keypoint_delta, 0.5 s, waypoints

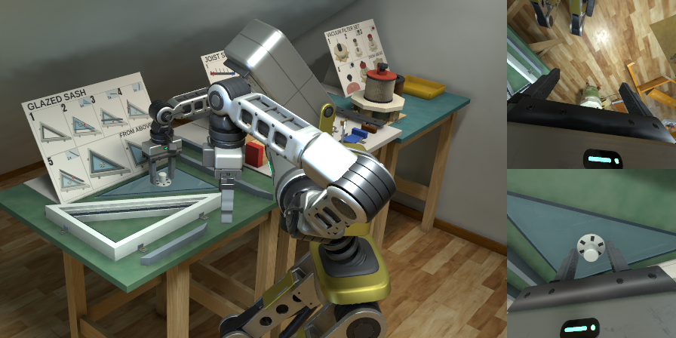R -226 880 1668, 0 100 0, -76 0 -65, 52. L -21 587 1030, 0 100 0, 8 0 -100, 110. Base. Camera 906, 2 45 89, 100 -6 0

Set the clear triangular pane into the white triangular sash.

R500495500461499467540499534 L500500500
